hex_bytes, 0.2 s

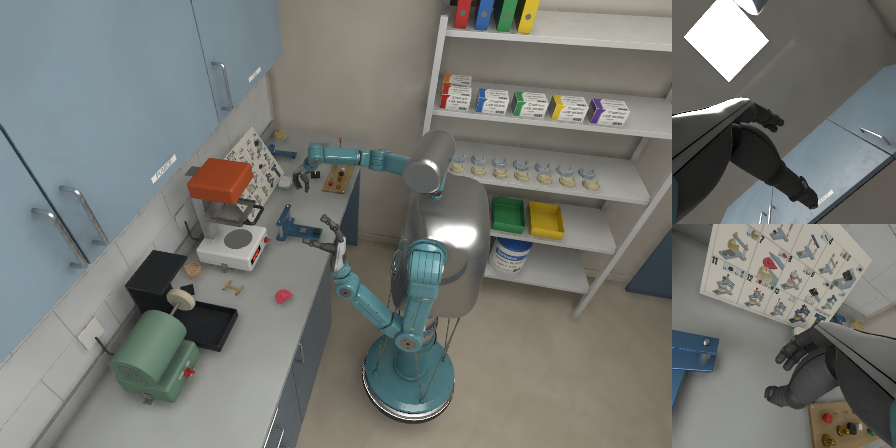R -167 1140 1472, 6 99 -12, -70 13 70, 35, tips 15 21 124, 24 72 125, 6 72 125. L -71 838 873, -81 -52 26, -53 84 4, 96, tips 15 12 123, 21 -106 124, 4 -106 125. Base. Camera 2183, -1 68 73, 100 1 0

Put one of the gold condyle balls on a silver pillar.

3568C592C7D8853D03A1D800800800800800800800800800800800800800800800000800800800800800800800800800800800800
